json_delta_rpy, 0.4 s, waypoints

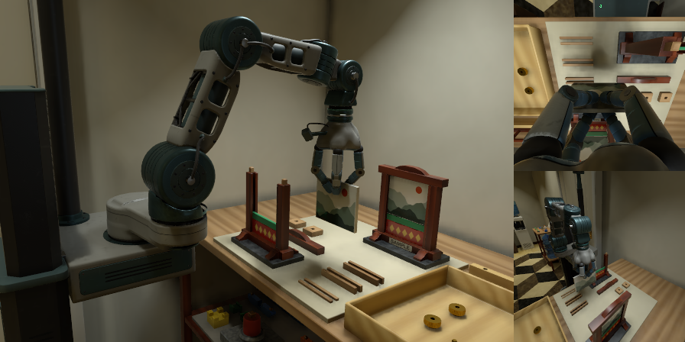R 487 -175 218, 1 0 -100, 71 71 0, 10, tips 0 -15 155, 14 0 156, 0 15 156, -14 0 155. Camera -208 -904 482, 53 82 -22, 84 -54 1

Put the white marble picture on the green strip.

{"arm": {"position": {"x": -37.9, "y": 110.0, "z": 91.9}, "rotation": {"roll": 0.2, "pitch": 0.3, "yaw": 0.0}, "grip": 0.00, "thumb": {"thumb_x": 0.0, "thumb_y": 19.3, "thumb_z": -11.9}, "index": {"index_x": -32.0, "index_y": 0.0, "index_z": -23.2}, "middle": {"middle_x": 0.0, "middle_y": -31.4, "middle_z": -22.0}, "ring": {"ring_x": 30.5, "ring_y": 0.0, "ring_z": -21.2}}}
